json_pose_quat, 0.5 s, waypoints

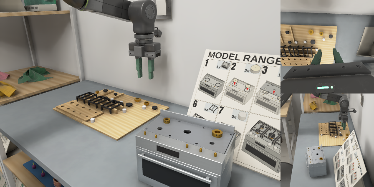R 701 -253 158, 0 0 -100, -5 -100 0, 38. Base. Camera 5 -650 393, 80 49 -36, 51 -86 -4
{"arm": {"position": [0.701, -0.253, 0.158], "rotation": [0.001, 1.000, -0.027, -0.001], "gripper": 0.038}, "base": [0.000, 0.000, 0.000]}

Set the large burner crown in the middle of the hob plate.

{"arm": {"position": [0.761, -0.176, 0.092], "rotation": [0.000, 1.000, -0.026, 0.001]}}
